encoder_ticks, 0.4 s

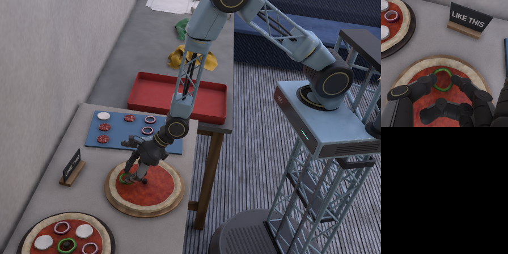R joints 5 51 8 121 17 -27 76, 738 1 72, 56 -5 -83, -10 -100 0, 28, tips 0 -28 176, 30 128 154, 0 24 181, -30 -25 119. Torso joints 711. Camera 908 1061 1162, -26 -74 -62, -96 24 12
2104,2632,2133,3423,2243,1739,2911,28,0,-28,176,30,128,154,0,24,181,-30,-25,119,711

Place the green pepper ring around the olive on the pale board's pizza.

2103,2614,2135,3441,2246,1740,2910,14,0,-23,174,30,129,153,0,19,179,-30,-25,119,711
